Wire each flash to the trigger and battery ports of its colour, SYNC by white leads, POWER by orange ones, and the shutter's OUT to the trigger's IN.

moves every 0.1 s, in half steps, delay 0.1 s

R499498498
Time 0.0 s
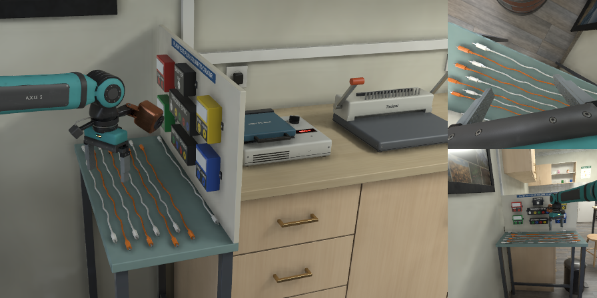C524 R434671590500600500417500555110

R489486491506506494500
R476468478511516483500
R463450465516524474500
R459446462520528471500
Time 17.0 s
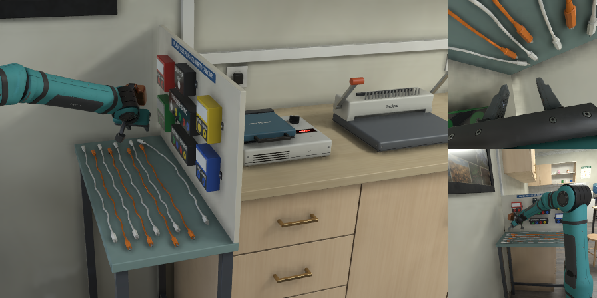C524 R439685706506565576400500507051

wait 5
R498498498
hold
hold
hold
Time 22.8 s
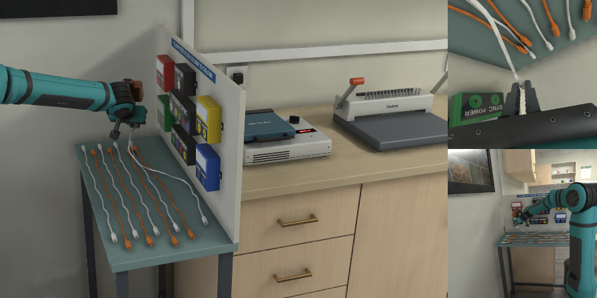C524 R437673689511564576401499515010

R486422401498534500500
R486424401498534500500
R486424400500534500500
R484424399500534500500
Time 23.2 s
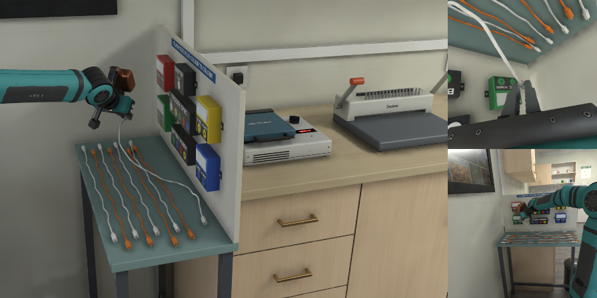C524 R434657668530564571408500539010

R483424399500534500500
R480424401499534498500
R473426403499536498500
R453432419499534498500
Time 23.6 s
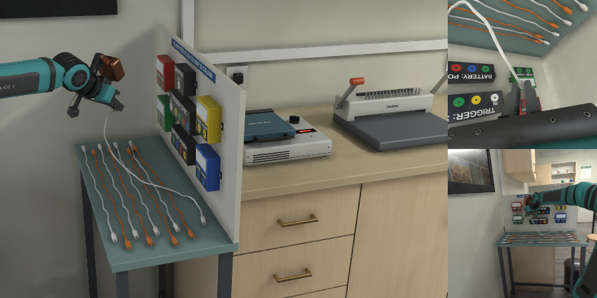C524 R430643649545564562419500559010

R430444445498532501500
R410464488498520501500
R404484522500510500500
R430496529
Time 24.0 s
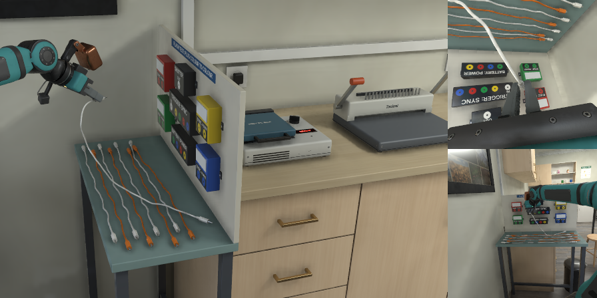C524 R415635644554564554429501570010

hold
R490498504
hold
hold
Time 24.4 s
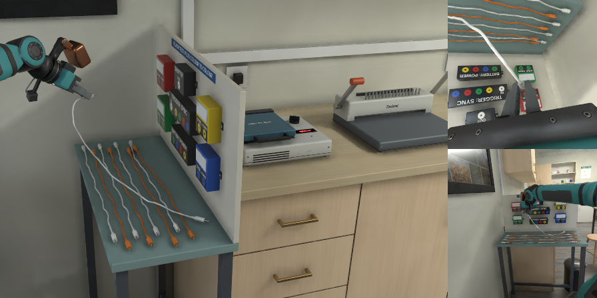C524 R411635646554564554429500570010

hold
hold
R534500478500508500500
R568502455500516500500
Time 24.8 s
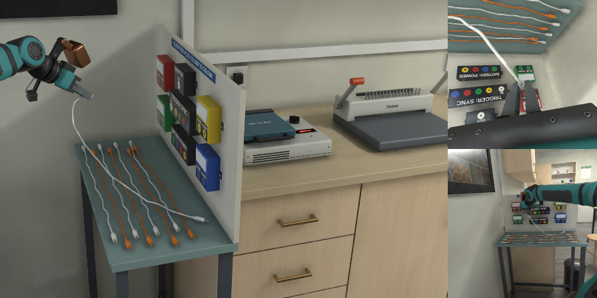C524 R411635646554564554429500570010

R591502439500522500500
R594500434500522500500
R591500431500522500500
R589500431498522499500
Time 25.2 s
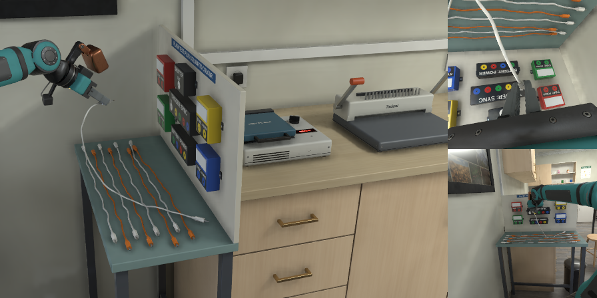C524 R430636634561564547440499580010

R590500430498524499500
R591502432498524499500
R595508435498524499500
R596514441498526499500
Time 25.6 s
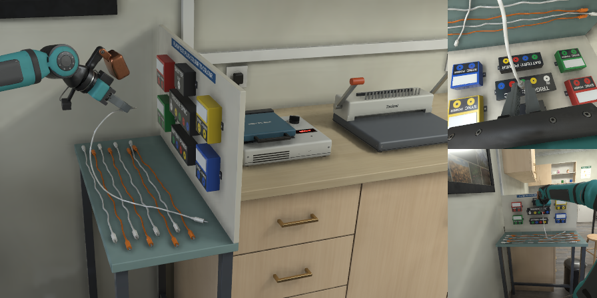C524 R447637621567565537452500588010

R595528456498526499500
R593542475500524500500
R587546497
R575540513
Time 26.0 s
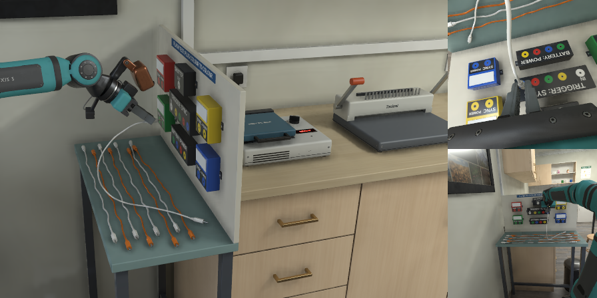C524 R465644616571565527465500594010

R546524513499502497500
hold
hold
hold
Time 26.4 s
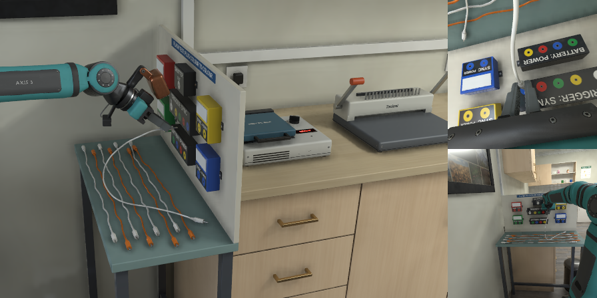C524 R471647618572564526466500594010

hold
hold
R519498507
R538498512
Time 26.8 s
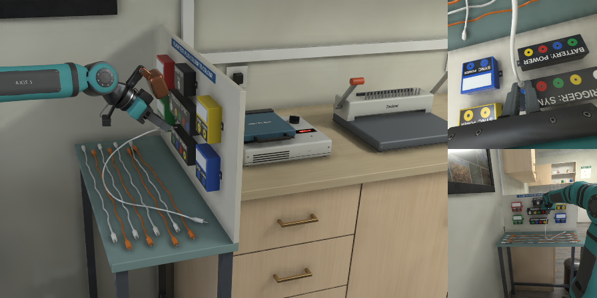C524 R472647618572564526466500594010

R540498513
R527498508
R515496505
R515498505
